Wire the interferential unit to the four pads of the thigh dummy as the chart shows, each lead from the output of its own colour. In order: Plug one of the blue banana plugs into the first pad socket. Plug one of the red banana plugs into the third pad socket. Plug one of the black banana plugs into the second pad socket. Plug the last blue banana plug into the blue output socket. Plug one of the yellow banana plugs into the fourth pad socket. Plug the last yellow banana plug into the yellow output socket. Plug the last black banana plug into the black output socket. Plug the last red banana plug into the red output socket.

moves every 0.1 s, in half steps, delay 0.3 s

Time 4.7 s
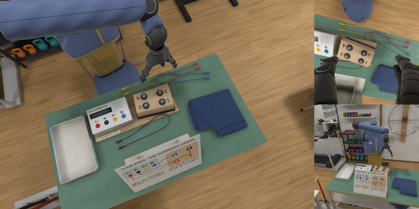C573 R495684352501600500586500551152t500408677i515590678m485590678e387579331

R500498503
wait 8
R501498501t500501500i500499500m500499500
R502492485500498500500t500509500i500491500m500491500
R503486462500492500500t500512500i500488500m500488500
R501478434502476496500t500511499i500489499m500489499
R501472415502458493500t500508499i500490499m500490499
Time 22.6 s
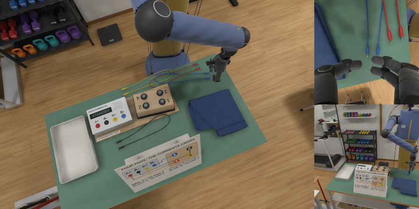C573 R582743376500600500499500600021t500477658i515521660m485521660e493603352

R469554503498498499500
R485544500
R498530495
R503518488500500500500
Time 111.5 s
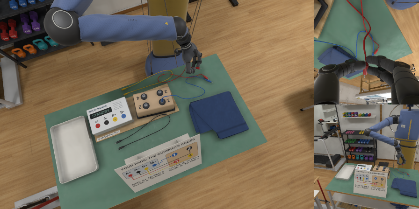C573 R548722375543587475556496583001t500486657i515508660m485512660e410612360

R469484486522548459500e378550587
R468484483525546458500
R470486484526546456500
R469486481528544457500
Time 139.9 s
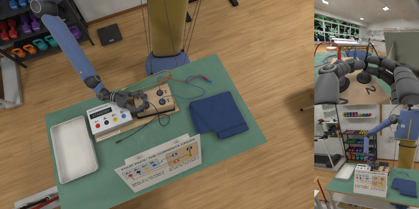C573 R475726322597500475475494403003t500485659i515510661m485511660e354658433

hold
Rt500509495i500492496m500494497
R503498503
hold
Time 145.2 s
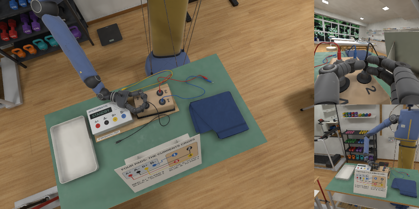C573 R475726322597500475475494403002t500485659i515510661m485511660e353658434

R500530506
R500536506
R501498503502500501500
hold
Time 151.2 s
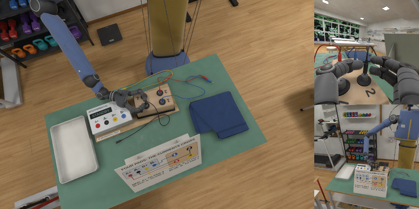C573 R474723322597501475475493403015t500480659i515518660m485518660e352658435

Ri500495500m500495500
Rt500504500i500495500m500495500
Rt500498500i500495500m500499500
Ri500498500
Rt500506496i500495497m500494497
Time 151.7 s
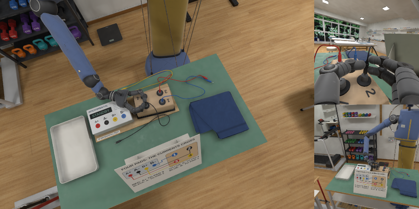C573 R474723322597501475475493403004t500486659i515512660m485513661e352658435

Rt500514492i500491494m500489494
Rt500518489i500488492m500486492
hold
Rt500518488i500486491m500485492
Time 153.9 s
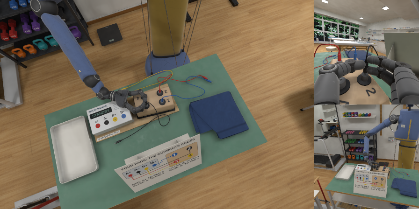C573 R475724322597501474474493404003t500485659i515510660m485511660e352658435

R501498503
hold
hold
hold
R501496503
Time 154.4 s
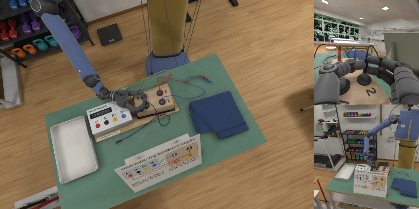C573 R475724322597501474474494404003t500485659i515510660m485511661e353658435

hold
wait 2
Rt500513492i500490495m500490494
Rt500504498i500497499m500497499
Rt500499500i500501500m500501500
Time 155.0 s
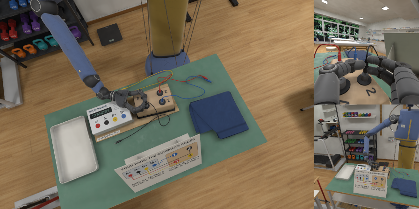C573 R474724322597501474474494404003t500485659i515510660m485511661e352658436

Rt500497500i500502500m500502500
Rt500496500i500504500m500504500
Rt500495500i500506500m500505500
Ri500506500m500505500
Rt500499499m500503499
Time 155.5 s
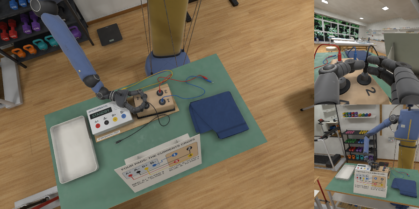C573 R474724322597501474474494404006t500483659i515511661m485513661e352658436

hold
hold
Rt500501500
R504494501
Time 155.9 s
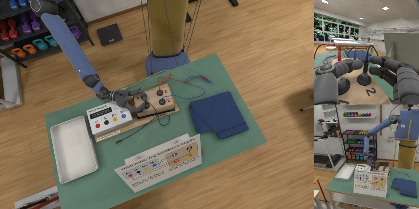C573 R474724322597501474474494404015t500480659i515518661m485518660e352658436

R502492501
R501488503
R501486503
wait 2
Rt500501500i500498499m500499500
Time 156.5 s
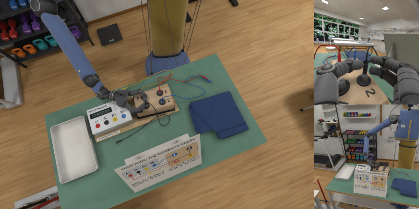C573 R474722322597501474474494404014t500481659i515518661m485518660e352657436

Rt500505500i500494499m500495500
hold
Rt500504500i500495500m500495500
Rt500504500i500495500m500495500
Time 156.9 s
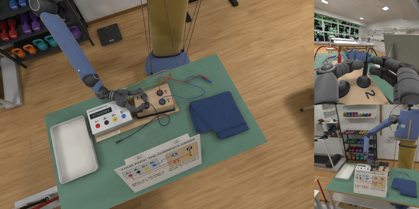C573 R474722322597501474474494404009t500484659i515514660m485515660e352657436

Rt500504500i500495500m500495500
Rt500500499i500499500m500499500
Rt500507495i500495497m500493496
Rt500514491i500490494m500488494
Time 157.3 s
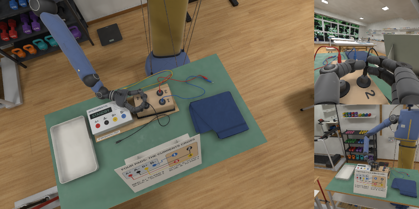C573 R474722322597501474474494404002t500486660i515509660m485512661e352657436

Rt500518488i500486492m500485491
Ri500488493
Rt500518488m500484492
hold
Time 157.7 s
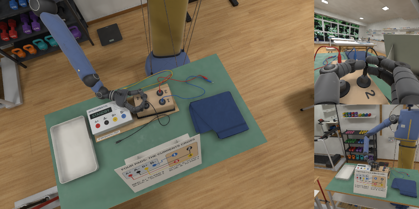C573 R474722322597501474474494404000t500487659i515505658m485511660e352657436

Ri500490494
R502502501t500518487
R502506501
R502510501
R501514503
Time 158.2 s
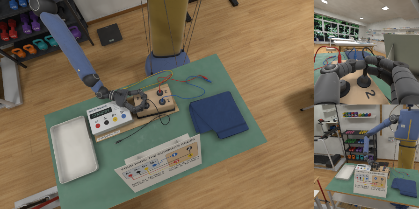C573 R474722322597501474474494404000t500487660i515504658m485511660e352657436

R501516503
R501520503
R502516501
R501520503
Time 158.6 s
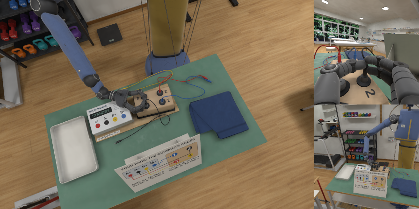C573 R474724322597501474474494404000t500487660i515504658m485511660e353658435

R502498501
hold
hold
hold
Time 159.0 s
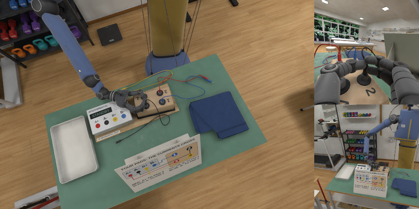C573 R474724322597501474474494404000t500487660i515504658m485511661e353659435

hold
hold
R503502503
R503504503
hold
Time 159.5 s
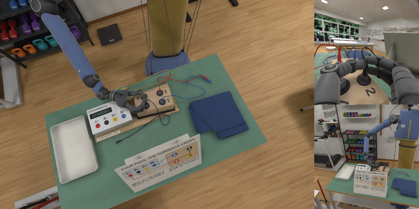C573 R474724322597501474474494404000t500487660i515504658m485511661e353658436

hold
R502500501
R501494503
hold
hold
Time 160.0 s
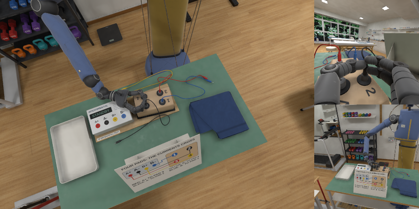C573 R474724322597501474474494404000t500487660i515504658m485511661e353659436

Rt500517488i500491495m500485492
Rt500519487i500490494m500484491
Rt500516490i500492496m500486493
Rt500513492i500495497m500489494
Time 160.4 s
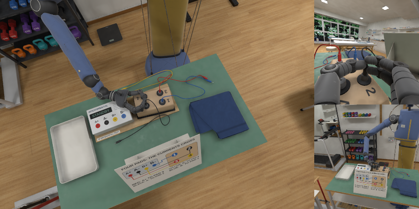C573 R474724322597501474474494404000t500487660i515504658m485511661e352658436

Rt500510494i500497499m500491496
Ri500496498
R504494501
hold
hold
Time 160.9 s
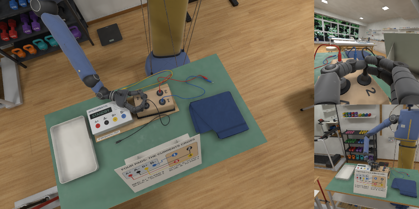C573 R474724322597501474474494404000t500487660i515505659m485511661e352658436

Rt500509494i500498498m500492496
Rt500501497i500505500m500499498
Rt500493498i500513501m500507499
Rt500490500i500515501m500510499
Rt500491500m500510500
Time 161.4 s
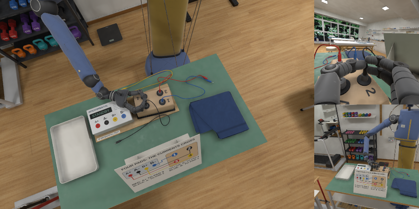C573 R474724322597501474474494404000t500487660i515506659m485511661e352658436

Rm500505500
Rt500499499i500502500
hold
hold
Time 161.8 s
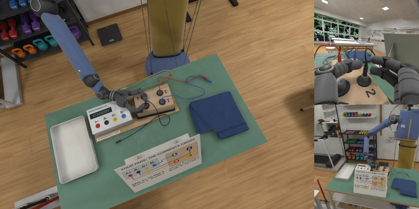C573 R475723322597501474474494404021t500477659i515521660m485521660e352658436

hold
hold
hold
R501498503
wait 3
R491492505
R482482508
R474464511
R478444513
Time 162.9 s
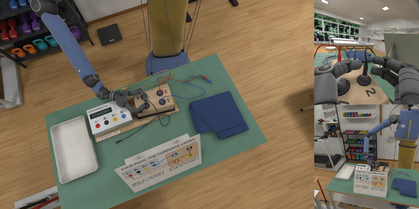C573 R474723322597501474474494404021t500477658i515521660m485521660e352658436

R498414516497498501500
R525392518494494504500e469446503
R542386525484486513500e472430483
R547398529476478523500
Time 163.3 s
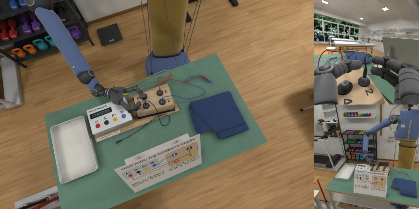C573 R471709325597501475475492404021t500477658i515521660m485521660e346651440

R544426530472472528500
R540450531471468530500e500454455
R535464531471466530500e508458447
R536472529474464528500
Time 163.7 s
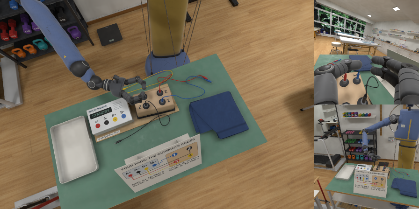C573 R480691331598514488493473404021t500477658i515521660m485521660e341636435

R541478531474460528500
R548484532475456527500
R553490534475452525500
R559492536473448524500
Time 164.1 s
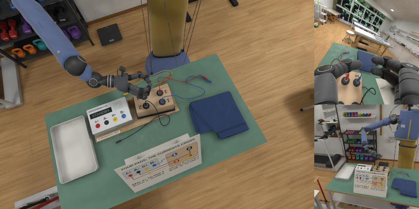C573 R488686338594533509523456413021t500477658i515521660m485521660e344628424

R566494541470442522500
R572494541467438519500e588456380
R580494542466438515500e596450381
R586494544465438512500
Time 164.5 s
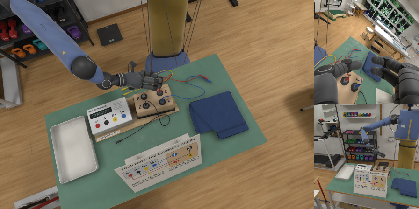C573 R500686346580551533559446440021t500477658i515521660m485521660e355622403

R594496545464438510500
R603494545461440506500
R614494545460442504500
R620496545456446502500e631458414
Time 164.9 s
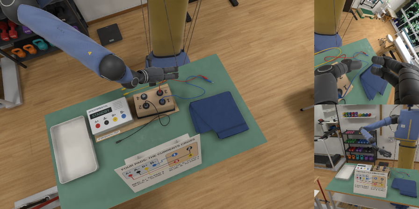C573 R515686354561565547578441480021t500477658i515521660m485521660e376614380

R625504543454450501500e636458422
R627512539452452503500e640462433
R626524534452456503500e645472443
R622536529451460504500e650472451
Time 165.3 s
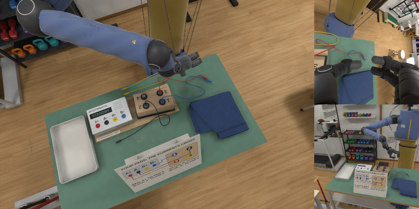C573 R539686362540580544577444530021t500477658i515521660m485521660e403605362

R611550524454464508500
R602560519457466511500
R588574515462470515500
R578584509467472517500
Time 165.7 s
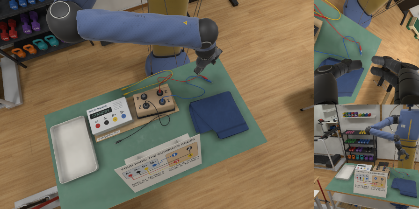C573 R564695367526593525563464569021t500477658i515521660m485521660e436599351

R564600506473478519500e653516504
R551614503480486522500
R537620504486496518500
R526620504491502512500
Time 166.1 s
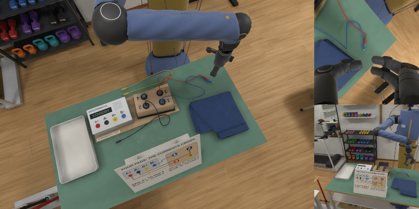C573 R582716368508600505548492587021t500477658i515521660m485521660e470600349

R514600503
R505572504497504501500
R501538503
hold
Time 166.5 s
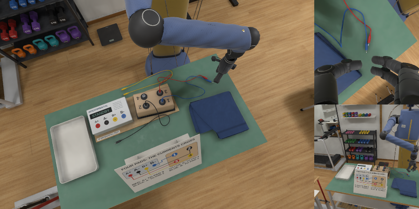C573 R587739368499600501548500588021t500477658i515521660m485521660e489613353

hold
hold
hold
hold
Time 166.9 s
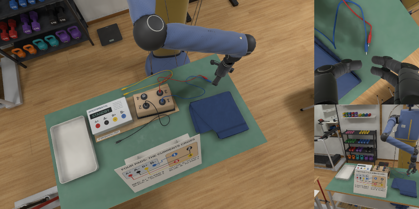C573 R587743368500600500549500587021t500477658i515521660m485521660e490616354

hold
R499500502
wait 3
R494516504500510500500e499510502
R489536506500520500500
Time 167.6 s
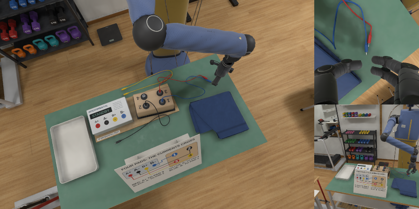C573 R587743368500600500549500587021t500477658i515521660m485521660e489616354

R484554507498532499500
R483562506498540499500
R487560506500528500500
R495544502500512500500
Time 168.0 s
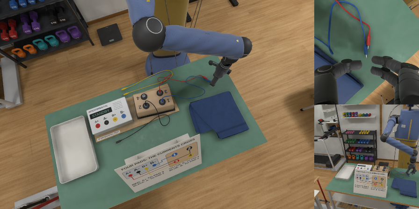C573 R585750369500600500561500579021t500477658i515521660m485521660e488621355

R501526503498502499500
R503514503
hold
hold
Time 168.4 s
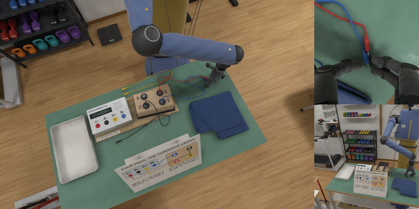C573 R583760369500600500571500571021t500477658i515521660m485521660e486630357

Rm500500501
hold
Rt500500501
hold
Rt500504501i500496501m500496501
Rt500505500m500495500
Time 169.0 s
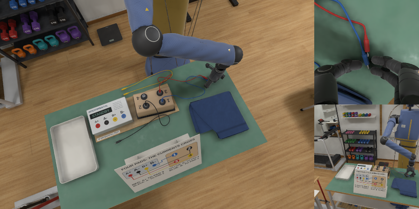C573 R583760369500600500571500571021t500478659i515521660m485521660e486630357

Ri500495500m500495500
Rt500504500i500495500m500495500
Ri500495500m500495500
Rt500503500i500495500m500495500
Rt500503500i500495500m500495500
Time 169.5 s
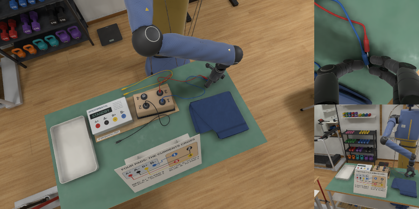C573 R583761369500600500571500571010t500483658i515516660m485515660e486630357

Rt500499500i500500501m500500501
Rt500505497i500496498m500496498
Rt500511493i500491495m500491495
Rt500516490i500488492m500488492
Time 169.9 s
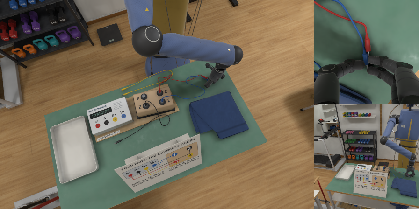C573 R583760369500600500571500571005t500484659i515512660m485512660e486630357

R503492499t500514491i500488493
R508486497t500515492i500487493m500489495
R521478489
R533480481
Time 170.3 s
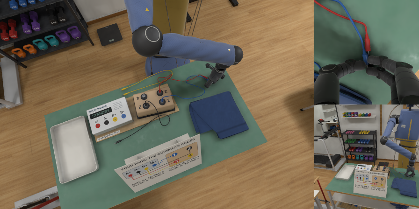C573 R583760369500600500571500571001t500487657i515511659m485509658e486630357

R542490476t500514491i500486492
R543504474
R530510484
R514510492
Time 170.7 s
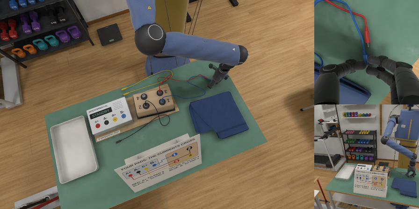C573 R590757364500600500571500571001t500487658i515511660m485509659e491628357

hold
hold
hold
hold
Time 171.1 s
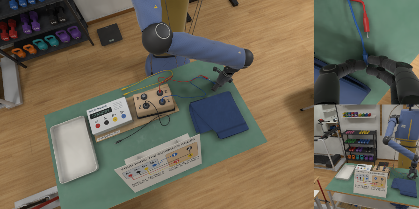C573 R593759362500600500571500571001t500487658i515511660m485509659e495629359

Rt500511493i500489494m500492495
Rt500504498i500496498m500497499
Rt500499500i500501500m500501500
Rt500498500i500502500m500502500
Rt500497500i500503500m500503500
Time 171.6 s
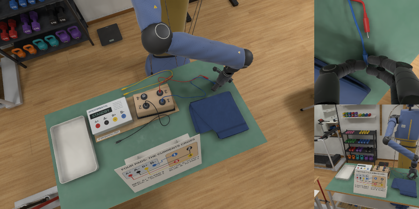C573 R593759362500600500571500571001t500487658i515511660m485509659e495629358

Rt500496500i500504500m500504500
Rt500493500i500507500m500510500
Rm500508500
hold
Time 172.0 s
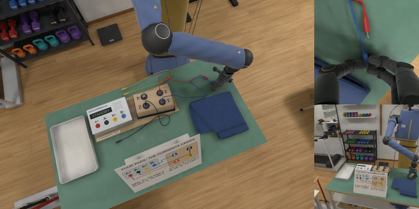C573 R593759362500600500571500571006t500484658i515514660m485512659e495629358

Ri500502500m500502501
R501496503
R501486503e503488497
R501470503
